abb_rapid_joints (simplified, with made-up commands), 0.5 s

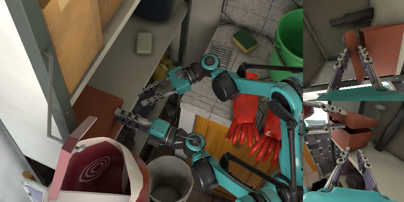R joints 32 26 138 75 79 93, 601 -252 97, 66 70 -26, 73 -68 0, 25. L joints -42 25 141 -90 44 0, 625 -123 155, 100 3 0, 0 0 -100, 31. Torso joints 176. Camera 265 425 1393, 21 -45 -87, -90 -43 1
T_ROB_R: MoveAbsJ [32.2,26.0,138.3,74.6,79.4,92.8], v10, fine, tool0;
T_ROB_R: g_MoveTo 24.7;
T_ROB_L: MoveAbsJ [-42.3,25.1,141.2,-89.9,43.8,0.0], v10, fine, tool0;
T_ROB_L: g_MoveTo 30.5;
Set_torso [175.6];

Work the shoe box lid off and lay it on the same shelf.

T_ROB_R: MoveAbsJ [36.6,26.3,129.7,66.2,80.7,95.5], v150, fine, tool0;
T_ROB_R: g_MoveTo 38.9;
T_ROB_L: MoveAbsJ [-48.1,29.4,137.5,-89.9,49.1,-0.1], v100, fine, tool0;
T_ROB_L: g_MoveTo 24.8;
